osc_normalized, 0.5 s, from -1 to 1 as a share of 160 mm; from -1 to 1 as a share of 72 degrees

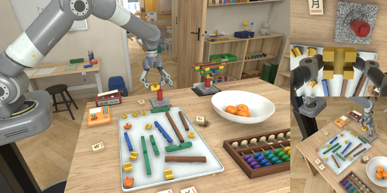R 703 65 161, 2 0 -100, 98 -22 2, 46, tips 0 -36 176, 30 95 176, 0 34 178, -30 95 176. Base. Camera 276 -743 552, 37 81 -45, 89 -44 -7

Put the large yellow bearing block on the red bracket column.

[0.335, 0.212, -0.088, -0.003, -0.005, -0.033, 0.59, 0.000, 0.000, 0.000, 0.000, 0.000, 0.000, 0.000, 0.000, 0.000, 0.000, 0.000, 0.000, 0.000, 0.000, 0.000]
